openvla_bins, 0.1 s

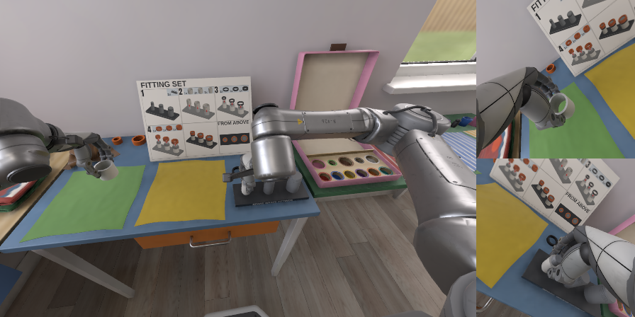R 29 80 545, -3 73 69, -14 -68 72, 22, tips 15 31 134, 26 70 135, 6 68 135, -12 47 60. L -403 23 520, 0 74 67, 14 66 -74, 41, tips 14 -21 134, 26 -79 135, 7 -77 135, -11 -47 60. Base. Head -8 42. Camera 1243, 0 -74 -67

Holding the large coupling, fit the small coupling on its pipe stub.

128 129 129 128 128 128 17 127 128 128 128 128 128 128 128 128 128 128 128 128 128 128 128 128 128 64 128 128 128 128 128 128 128 128 128 128 128 128 128 128 128 128 128
